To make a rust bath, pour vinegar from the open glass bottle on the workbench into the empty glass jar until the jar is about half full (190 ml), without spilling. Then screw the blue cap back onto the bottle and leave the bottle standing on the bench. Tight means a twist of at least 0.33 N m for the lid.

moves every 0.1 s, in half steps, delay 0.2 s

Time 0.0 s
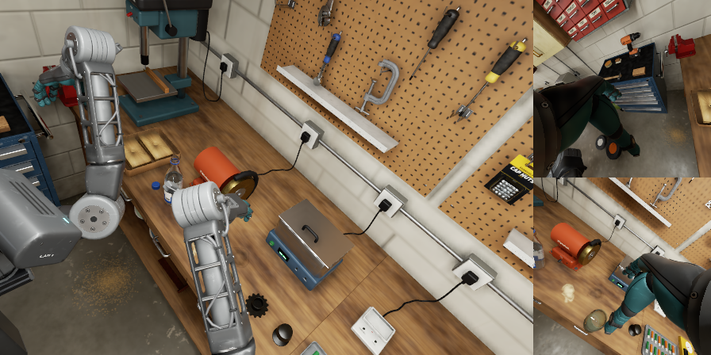C544 R514655361500600507568495574096t515488623i521606624m504606625r487607622e525655266 L409635421502600502596498473096t515512623i521394624m504394625r487393622e444657359

hold
B503500506
B511500521
B520500540
B528499555
B531498560
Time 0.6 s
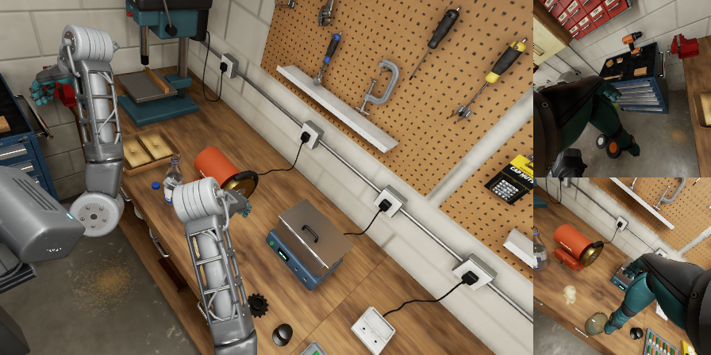C544 R512655366500600506565495576096t515488623i521606624m504606625r487607622e527655270 L405635423502600502597498476096t515512623i521394624m504394625r487393622e443657361

B528497554
B520497540
B509498520
hold
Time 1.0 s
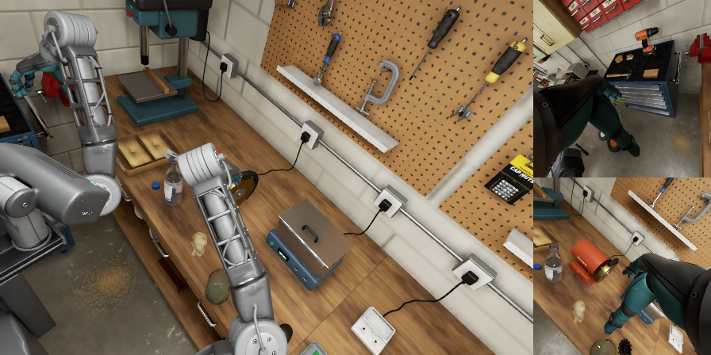C544 R507655390499600506552495585096t515488623i521606624m504606625r487607622e535655296 L392634429502600503600498491096t515512623i521394624m504394625r487393622e439657373

hold
hold
hold
hold
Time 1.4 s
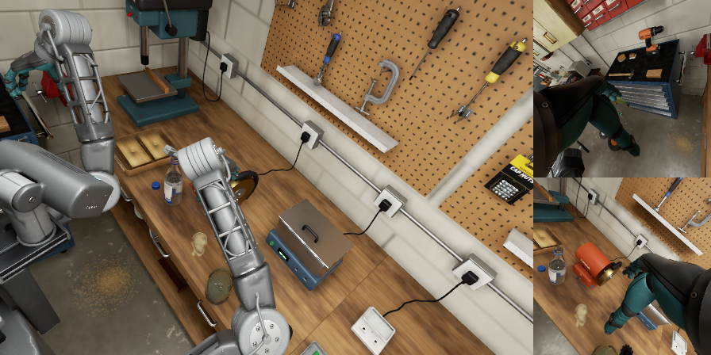C544 R505655392499600506551495586096t515488623i521606624m504606625r487607622e537655302 L390635429502600503600498493096t515512623i521394624m504394625r487393622e438657375

hold
Li501500500r500507501
Li502500500m501500500r500533498
Lm502500500r502561474
Li502500500r502553453
Lr504526452
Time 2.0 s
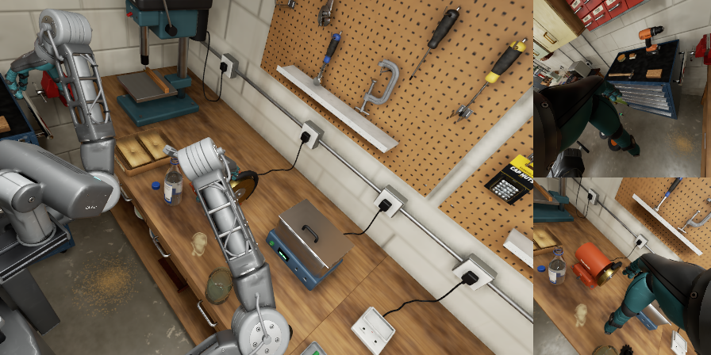C544 R505655392499600506551495586096t515488623i521606624m504606625r487607622e537655302 L390635429502600503600498493096t515512623i523395624m505394625r487419621e438657375

Lr501506475
hold
Lr500500495
hold
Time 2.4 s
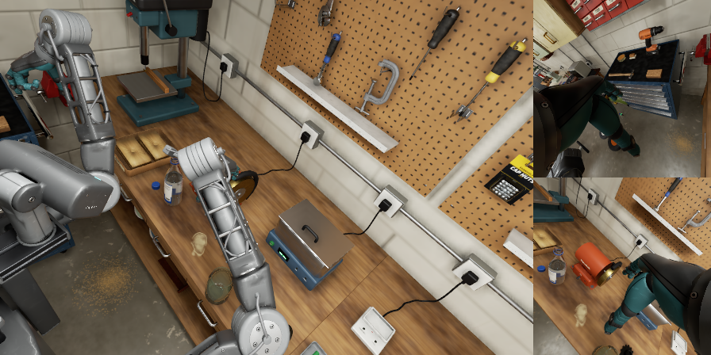C544 R505655392499600506551495586096t515488623i521606624m504606625r487607622e537655302 L390635429502600503600498493096t515512623i524395624m506394625r490460570e438657375

L498500502
L496498506502502498500
L492498510504504498500e494502510
L488496516508506498500e489506518
